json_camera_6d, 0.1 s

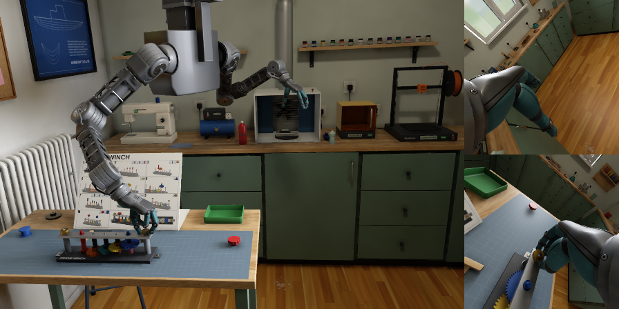R -283 247 1216, 4 96 27, 99 0 -15, 15, tips 7 32 123, 25 64 125, 6 61 123, -10 41 57. L 313 -247 1908, 5 96 28, -81 -13 57, 96, tips 15 12 123, 21 -106 124, 4 -106 125, -13 -107 122. Base. Camera 660, -5 -96 -28
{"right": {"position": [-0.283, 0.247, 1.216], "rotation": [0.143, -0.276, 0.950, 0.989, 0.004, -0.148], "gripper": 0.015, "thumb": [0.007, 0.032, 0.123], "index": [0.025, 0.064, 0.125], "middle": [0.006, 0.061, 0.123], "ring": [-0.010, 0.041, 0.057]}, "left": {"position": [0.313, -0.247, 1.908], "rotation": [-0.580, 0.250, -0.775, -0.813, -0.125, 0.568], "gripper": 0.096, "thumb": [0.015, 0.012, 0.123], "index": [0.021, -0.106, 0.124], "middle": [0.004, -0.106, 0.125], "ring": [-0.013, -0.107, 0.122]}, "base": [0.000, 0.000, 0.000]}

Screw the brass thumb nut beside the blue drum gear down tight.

{"right": {"position": [-0.283, 0.246, 1.219], "rotation": [0.370, -0.269, 0.889, 0.928, 0.069, -0.365], "gripper": 0.000, "thumb": [0.024, 0.055, 0.115], "index": [0.022, 0.051, 0.120], "middle": [0.006, 0.055, 0.121], "ring": [-0.010, 0.042, 0.056]}, "left": {"position": [0.313, -0.248, 1.908], "rotation": [-0.580, 0.251, -0.775, -0.813, -0.126, 0.568], "gripper": 0.096, "thumb": [0.015, 0.012, 0.123], "index": [0.021, -0.106, 0.124], "middle": [0.004, -0.106, 0.125], "ring": [-0.013, -0.107, 0.122]}, "base": [0.000, 0.000, 0.000]}
